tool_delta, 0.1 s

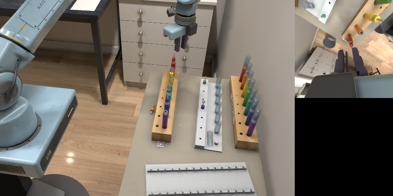R 125 512 845, 0 100 0, -78 0 -63, 20. Camera 684, 0 67 74, 100 -1 0

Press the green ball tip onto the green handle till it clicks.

R531472514500500500500
